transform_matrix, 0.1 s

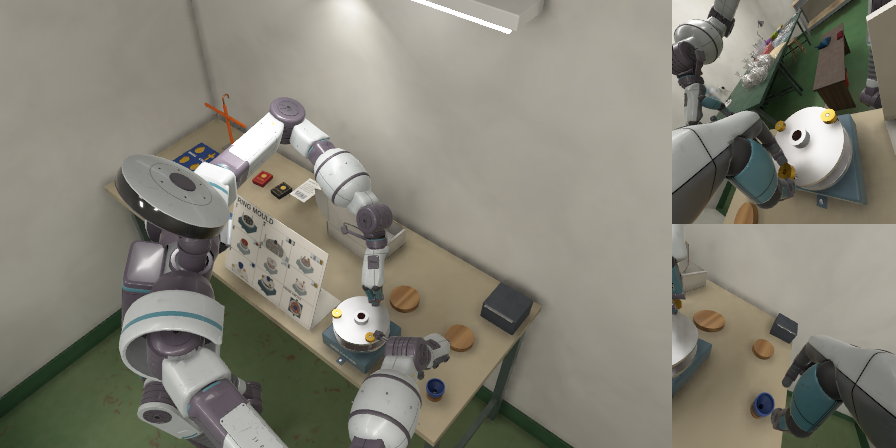R 638 -116 983, 0 0 -100, 82 57 0, 22, tips 21 29 153, 22 88 155, 9 54 93. L 529 158 955, 16 -3 -99, 18 98 0, 11, tips 22 -37 153, 23 -80 155, 9 -55 78. Base. Camera 388 -939 2440, 2 69 -72, 100 -7 -4
right matrix: -0.573 0.819 0.003 0.638 0.819 0.573 0.000 -0.116 -0.002 0.002 -1.000 0.983; gripper: 0.022; thumb: 0.021 0.029 0.153; index: 0.022 0.088 0.155; middle: 0.009 0.054 0.093
left matrix: -0.971 0.176 0.163 0.529 0.173 0.984 -0.030 0.158 -0.166 -0.001 -0.986 0.955; gripper: 0.011; thumb: 0.022 -0.037 0.153; index: 0.023 -0.080 0.155; middle: 0.009 -0.055 0.078
base: 0.000 0.000 0.000

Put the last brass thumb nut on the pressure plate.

right thumb: 0.021 0.028 0.153; index: 0.022 0.087 0.155
left matrix: -0.971 0.176 0.164 0.529 0.174 0.984 -0.030 0.158 -0.166 -0.001 -0.986 0.955; gripper: 0.000; thumb: 0.023 -0.044 0.151; index: 0.024 -0.073 0.153; middle: 0.009 -0.056 0.078
